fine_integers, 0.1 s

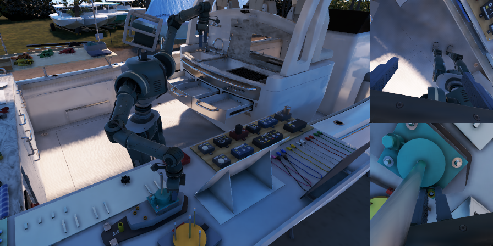R 427 -593 92, 0 0 -100, -22 98 0, 14. L 312 276 536, 0 0 -100, 0 -100 0, 110. Base. Camera 689 -1257 865, -27 82 -51, 95 31 0
42657,-59305,9249,3446,-31216,-8,1387,31169,27613,53556,31408,-6,-3,11000,0,0,0

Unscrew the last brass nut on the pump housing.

42658,-59304,9249,10508,-29594,-4,919,31186,27586,53559,31412,-1,-4,11000,-14,-14,-2
